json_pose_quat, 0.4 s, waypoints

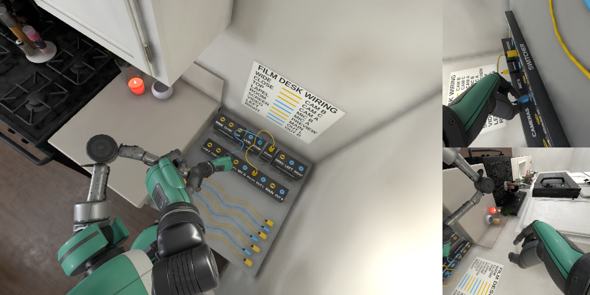R 407 135 583, 70 24 -67, -32 95 1, 10, tips 15 29 125, 15 65 125, 6 44 74, -10 40 66, -21 39 60. L 652 205 65, 70 48 -53, -60 80 -5, 4, tips 15 -34 124, 16 -60 126, 7 -45 62, -10 -44 56, -22 -42 51. Base. Camera 355 17 1028, 29 22 -93, 77 -63 8
{"right": {"position": [0.407, 0.135, 0.583], "rotation": [0.400, -0.147, 0.902, 0.070], "gripper": 0.010, "thumb": [0.015, 0.029, 0.125], "index": [0.015, 0.065, 0.125], "middle": [0.006, 0.044, 0.074], "ring": [-0.010, 0.040, 0.066], "little": [-0.021, 0.039, 0.060]}, "left": {"position": [0.652, 0.205, 0.065], "rotation": [0.467, -0.287, 0.826, 0.131], "gripper": 0.004, "thumb": [0.015, -0.034, 0.124], "index": [0.016, -0.060, 0.126], "middle": [0.007, -0.045, 0.062], "ring": [-0.010, -0.044, 0.056], "little": [-0.022, -0.042, 0.051]}, "base": [0.000, 0.000, 0.000]}

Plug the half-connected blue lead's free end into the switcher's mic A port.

{"right": {"position": [0.406, 0.134, 0.583], "index": [0.014, 0.064, 0.125], "middle": [0.006, 0.044, 0.073]}, "left": {"position": [0.653, 0.203, 0.079], "rotation": [0.392, -0.285, 0.865, 0.127], "gripper": 0.007, "thumb": [0.015, -0.032, 0.124], "index": [0.016, -0.061, 0.125], "middle": [0.007, -0.045, 0.067], "ring": [-0.010, -0.042, 0.060], "little": [-0.021, -0.041, 0.054]}}
